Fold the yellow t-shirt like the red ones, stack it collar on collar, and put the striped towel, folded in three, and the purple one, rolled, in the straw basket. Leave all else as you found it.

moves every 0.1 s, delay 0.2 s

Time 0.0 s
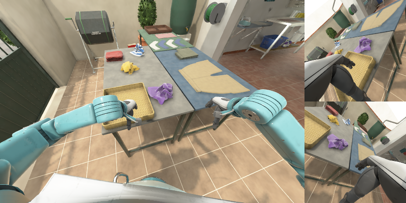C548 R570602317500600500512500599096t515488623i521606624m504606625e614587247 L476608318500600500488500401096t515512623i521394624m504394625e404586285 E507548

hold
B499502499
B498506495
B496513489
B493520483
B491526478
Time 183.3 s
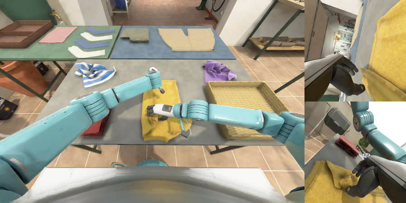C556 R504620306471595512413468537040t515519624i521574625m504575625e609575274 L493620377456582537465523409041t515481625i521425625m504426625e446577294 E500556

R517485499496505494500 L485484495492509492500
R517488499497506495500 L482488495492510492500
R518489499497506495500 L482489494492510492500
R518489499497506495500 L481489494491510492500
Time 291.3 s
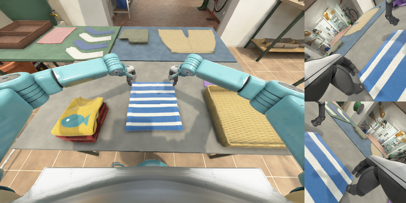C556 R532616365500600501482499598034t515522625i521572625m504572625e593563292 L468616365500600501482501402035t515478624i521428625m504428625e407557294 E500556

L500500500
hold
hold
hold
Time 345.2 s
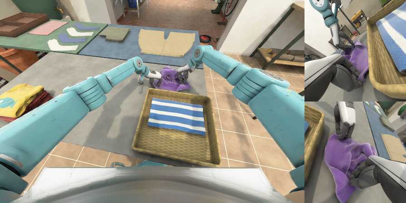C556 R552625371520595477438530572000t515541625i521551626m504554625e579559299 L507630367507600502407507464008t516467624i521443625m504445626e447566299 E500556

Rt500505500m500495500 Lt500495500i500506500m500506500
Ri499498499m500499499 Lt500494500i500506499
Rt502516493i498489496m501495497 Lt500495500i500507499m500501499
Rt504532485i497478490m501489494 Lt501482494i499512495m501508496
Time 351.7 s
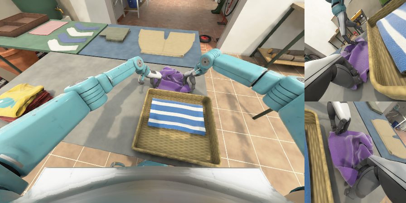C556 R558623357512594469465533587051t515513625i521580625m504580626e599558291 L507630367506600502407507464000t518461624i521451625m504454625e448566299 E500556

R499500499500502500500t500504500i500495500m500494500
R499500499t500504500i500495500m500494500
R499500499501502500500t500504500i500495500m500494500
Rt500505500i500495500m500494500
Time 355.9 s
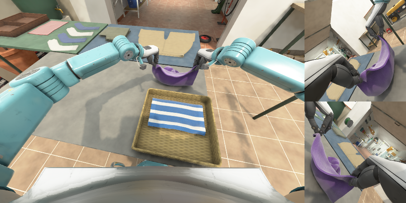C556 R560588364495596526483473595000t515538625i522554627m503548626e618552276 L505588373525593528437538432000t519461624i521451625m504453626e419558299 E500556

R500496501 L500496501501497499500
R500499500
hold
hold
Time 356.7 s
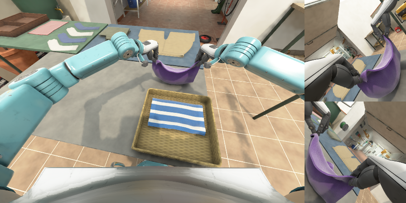C556 R560583365494594534485466593000t515538625i522554627m503548626e619552275 L504583373526591533444542429000t519461624i521451625m504453626e419558299 E500556

hold
hold
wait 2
R500496500501500500500e501495500 L499495500501499499500e497495501
R499490501503500500500 L498490501502499499500e496495500
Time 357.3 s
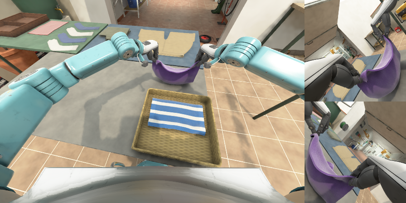C556 R560583365494594534485466593000t515538625i522554627m503548626e619552275 L504583373526591533443542429000t519461624i521451625m504453626e419558299 E500556

R498480502505501501500 L496481501504498498500e495496499
R498474502507501501500 L495473501505496497500
R498466503509501501500 L493466501507495495500
R497462504510501502500 L493462501508494495500
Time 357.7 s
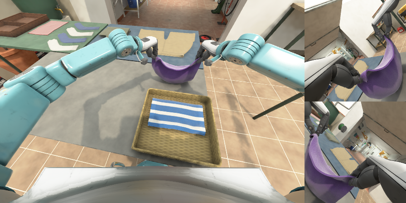C556 R560578366494592538485461591000t515538625i522554627m503548626e620550275 L503578374528589537446546430000t519461624i521451625m504453626e417557299 E500556

R497460504510501502500 L493460501508494495500
R497460504510501501500 L493460501508494495500
R497460504511501501500 L493460501508494495500
R496460504511501502500 L493461501508494495500e497491501
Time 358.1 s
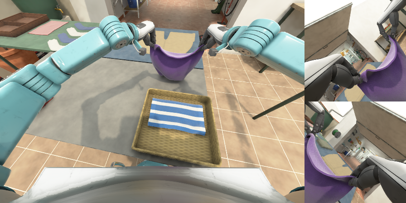C556 R559562368493586551488448585000t515538625i522554627m503548626e620548275 L501561375530582549455557431000t519461624i521451625m504454626e415555298 E500556

R496460503511501502500 L493461500508494495500
R495460503510501501500e498490505 L492460500508494496500
R494461503510500501500 L492460499507493496500
R494461503509500501500 L492461498507493496500
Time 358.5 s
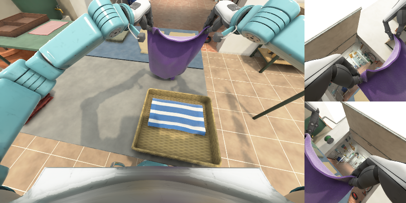C556 R557544370492576564490435576000t515538625i522554627m503548626e619545277 L497544375531574560465568435000t519462624i521451625m504454626e414552299 E500556

R493461502509500501500 L492461497508493497500
R492461501509500501500 L491461497508493498500
R492461501509500501500 L491460497508493498500e501485502
R492461502508500501500 L491461497507493497500e502483502
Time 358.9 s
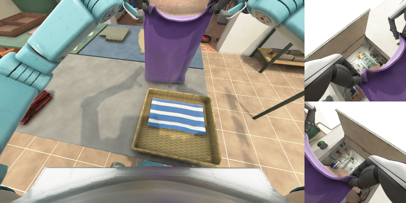C556 R554527371491567574491426567000t515538625i522554627m503548626e617541280 L494527375528565570475576440000t519462624i521451625m504454626e414548300 E500556

R492461502508500501500 L491461497507493497500
R492461502508500501500 L491461497507493498500
R493465501508500501500e491488508 L492465498507493498500
R494470501507500501500e493489506 L493470498506494498500
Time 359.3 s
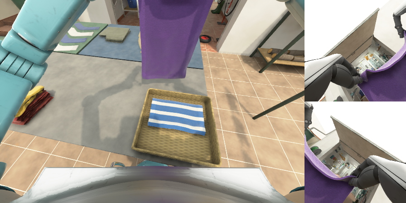C556 R550510372490558581492419557000t515538625i522554627m503548626e613537284 L490510374523557579484582445000t519462624i521451625m504454626e415542301 E500556

R495479501505500501500 L495479499504496499500
R497487501503500501500 L497487499503498499500
R499494500 L499493500
R500498500501500500500
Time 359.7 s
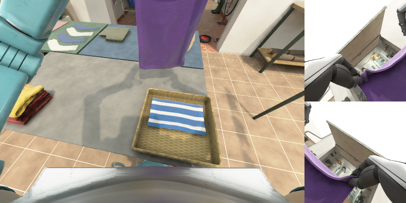C556 R548498373489551585493414550000t515538625i522554627m503549626e610533286 L487498373518551584489586450000t519462624i521451625m504454626e418537302 E500556

hold
R500500500
hold
hold
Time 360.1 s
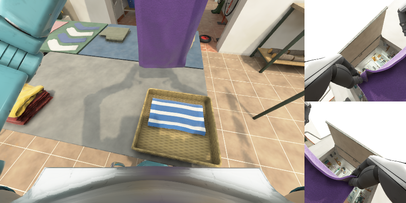C556 R548497373489550586494413549000t515538625i522554627m503549626e609532287 L487497373518550585490587451000t519462624i521451625m504454625e418536302 E500556

hold
hold
hold
hold
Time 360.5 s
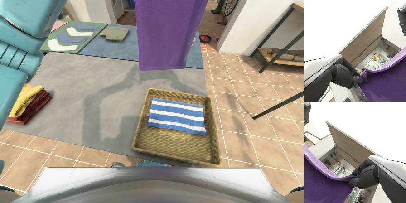C556 R548497373489550586494413549000t515538625i522554627m503549626e609532287 L487497373518550585490587451000t519462624i521451625m504454625e418536302 E500556

hold
hold
hold
hold
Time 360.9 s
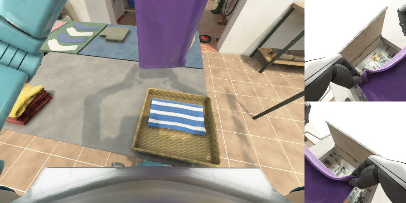C556 R548497373489550586494413549000t515538625i522554627m503549626e609532287 L487497373518550585490587451000t519462624i521451625m504454625e418536302 E500556

hold
B500501500
B500506499
B500515497
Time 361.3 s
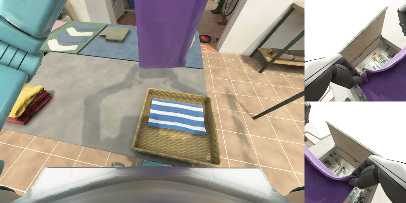C556 R548497373489550586494413549000t515538625i522554627m503549626e609532287 L487497374518550585490587451000t519462624i521451625m504454625e418536302 E500556

B500525494
B500534492
B500543491
B501550489
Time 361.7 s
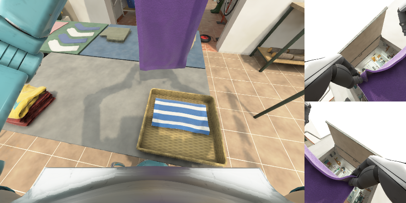C556 R548497373489550586494413549000t515538625i522554627m503549626e611532287 L487497374518550585490587451000t519462624i521451625m504454625e419536301 E500556

B501556488
B501561487
B501564486
L499500499 B501566485
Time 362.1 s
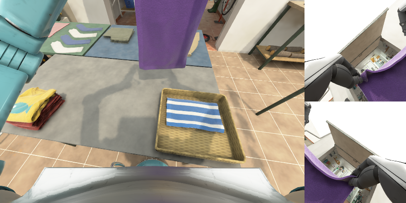C556 R548497373489550586494413549000t515538625i522554627m503548626e612532287 L487497374518550585490587451000t519462624i521451625m504454625e421536301 E500556

B501566486
B501565486
B501562486
B500558487
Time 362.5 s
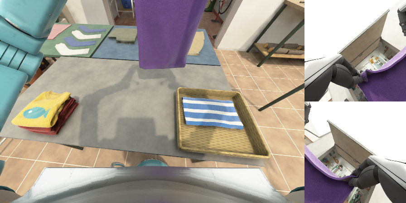C556 R548497373489550586493413549000t515538625i522554627m503548626e613532287 L487497373518550585490587451000t519461624i521451625m504454625e421536301 E500556

B500552489
B501545490
B501537492
B500529494
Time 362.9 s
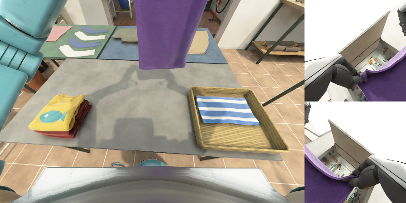C556 R548497373489550586493413549000t515538625i522554627m503548626e612532287 L487497373518550585490587451000t519461624i521451625m504454625e420536301 E500556

B500519496
B500509498
hold
hold
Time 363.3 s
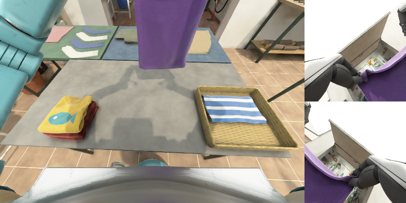C556 R548497373489550586493413549000t515538625i522554627m503548626e610532287 L487497373518550585490587451000t519461624i521451625m504454625e419536302 E500556

hold
hold
hold
hold
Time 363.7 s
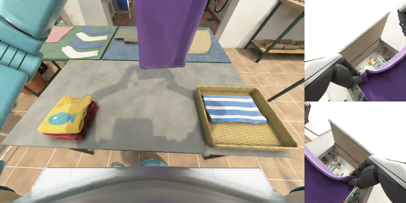C556 R548497373489550586493413549000t515538625i522554627m503548626e609532287 L487497373518550585490587451000t519461624i521451625m504454625e418536302 E500556

hold
hold
hold
hold
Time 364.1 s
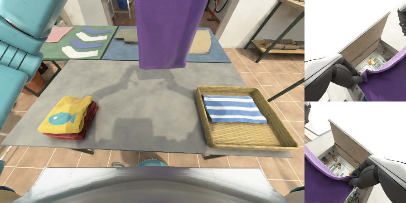C556 R548497373489550586493413549000t515538625i522554627m503548626e609532287 L487497373518550585490587451000t519461624i521451625m504454625e418536302 E500556

R499502502 L499502502
R497505506 L497505506
R493509511 L493509511500499500500
R491513516499500500500 L490513516
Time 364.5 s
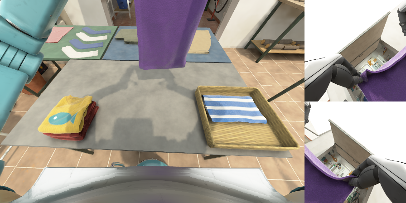C556 R547498374489550586493413549000t515538625i522554627m503548626e609533287 L486498374518550585490587451000t519461624i521451625m504454625e417537302 E500556

R489516520499499500500 L488517519499499500500
R488518522 L487519522
R487520523 L487519523500499500500
R487519523499500500500 L486519523500499500500
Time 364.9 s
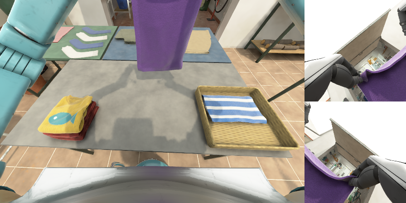C556 R544504381488551585493414550000t515538625i522554627m503549626e605535290 L482504381517551585491586450000t519461624i521451625m504454625e416540301 E500556

R487519523 L486519522499499501500
R487519523500499500500 L487519522499499501500
R487520523500499500500e484505508 L487519523500499500500e499505499
R488519523499499500500e484502508 L487519523500499500500
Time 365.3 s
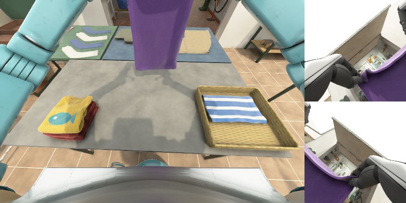C556 R538512390488552585493415551000t515538625i522554627m503549626e598539295 L476512391515552584491586449000t519461624i521451625m504454625e415544300 E500556

R488516520e483504508 L487518520499498500500
R490515517 L490515517
R493510512 L493510512
R496506508 L496506507
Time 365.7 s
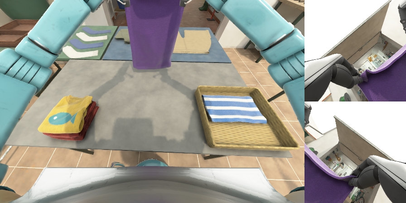C556 R533520400487553584492415552000t515538625i522554627m503549626e591541298 L471520400513553584492585448000t519461624i521451625m504454625e415546300 E500556

R498502503 L498503503
R500501501
hold
hold
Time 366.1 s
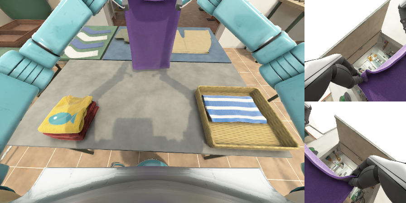C556 R531522403487553584492415552000t515538625i522554627m503549626e587542300 L469522403513553584492585448000t519461624i521451625m504454625e416547300 E500556

hold
hold
R500503497499500499500 L500503498
R501507494 L499507495499500500500
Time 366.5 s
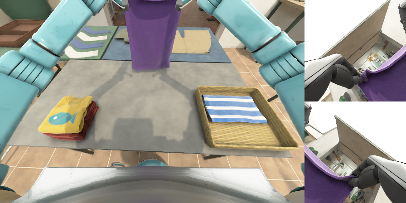C556 R531522403487553584492415552000t515538625i522554627m503549626e587543300 L470522403513553584492585448000t519461624i521451625m504454625e416548300 E500556

R501514490498499500500 L499513490498500500500
R501519487497499500500 L499519486498501501500
R501525482497499500500 L499525482497501501500
R501527479497499499500 L498528479496501501500
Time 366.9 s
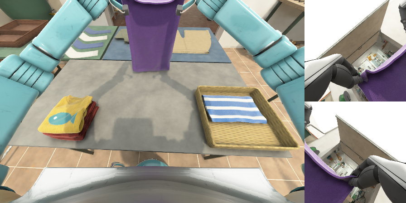C556 R531526400486555583491416554000t515538625i522554627m503549626e589544299 L469526399514554583492584446000t519461624i521451625m504454626e414550299 E500556

R501529477495499499500 L499528477496501501500e483513489
R501528476495499499500 L499528476495501501500
R500528475495500499500e515509489 L499527475495500501500
R500527475495500499500 L500527475494500501500
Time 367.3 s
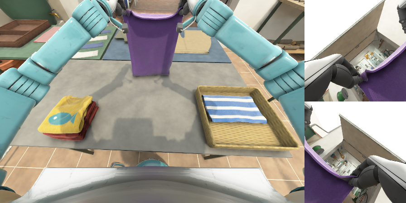C556 R532538390486559579490420558000t515538625i522554627m503549626e595551295 L469538390514559580489581442000t519461624i521451625m504454626e408556295 E500556

R500526475494499499500 L500527475494501501500
R500527475494499499500 L500528475494501501500
R500527475494500499500 L500527475495501501500
R500527474494500499500 L500526475495500501500
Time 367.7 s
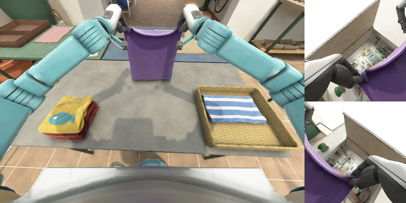C556 R532550379486565574488424564000t515538625i522554627m503549626e601555290 L469550379514565574488576436000t520461624i521450625m504454625e402562290 E500556

R500526474494499498500 L500526474493500502500t500464480
R500526475493499498500e510504491 L500526474493501502500e490504490
R500526475492499499500e509503492 L500526474493501502500
R500526474492500499500e508505492 L500526475493500501500
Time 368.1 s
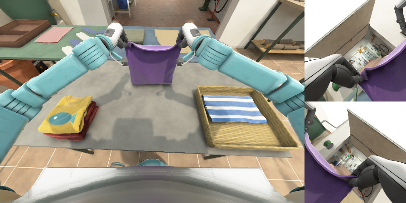C556 R532561368486571569486430570000t515538625i522554627m503549626e605560286 L469562368513572568486570430000t521460624i521450626m504454625e398567285 E500556

R500526474492500498500e506506492 L500526475492500501500
R500526475492500498500e506506491 L500526474492501502500
R500526474492499498500e506506491 L500526474492501502500
R500526474492499498500e505506492 L500526474492500502500
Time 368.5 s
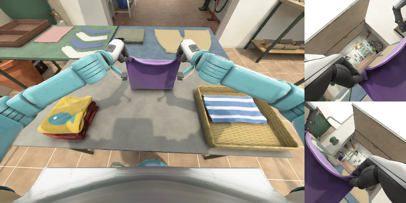C556 R532573357488579560484439577000t515538625i522554627m503548626e609562282 L469573357512579561485562423000t521459624i521449626m504454625e394569280 E500556

R500526475492500498500e505506493 L500526475491500502500
R500526475491500498500 L500526475491501502500
R500526474490499498500 L500525474490501502500
R500525474490499498500 L500525474490501502500
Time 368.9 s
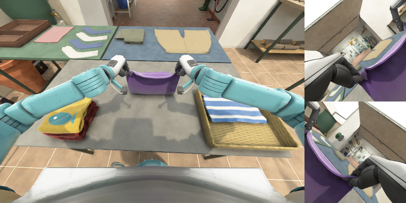C556 R531584346489585551482448584000t515538625i522554627m503548626e611564279 L469584346511586551482552416000t521459624i521449626m504454626e392572276 E500556

R500525474489499498500 L500525474490500503500
R499525474489500497500 L500525474490500503500
R500522477491500497500 L501522477490501502500
R500519481492499498500 L500519481491501502500
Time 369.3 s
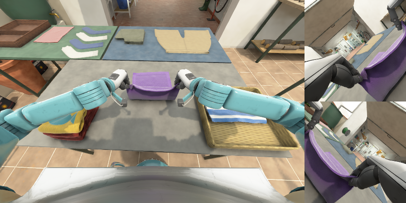C556 R532595334491592537480462590000t515538625i522554627m503548626e612567276 L469595334508592538480539410000t522459624i521449626m504454626e391574273 E500556

R500513486494499499500 L500514486494500502500e499500499
R500509491496500499500 L500509491496500501500
hold
hold
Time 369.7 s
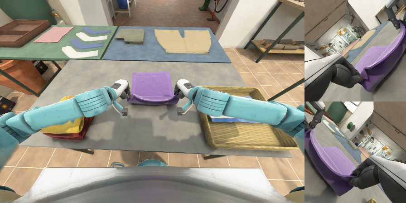C556 R532602326493596528478471593000t515538625i522554627m503548626e612570274 L469603326506596528479529407000t522459624i521449626m504454626e390576271 E500556

R500500500
L500500500
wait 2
R500501500499500500500 L500502499499500500500
R500503499497500499500e500496503 L500503498497500501500
R501505497494500498500e500495505 L500506495494499502500
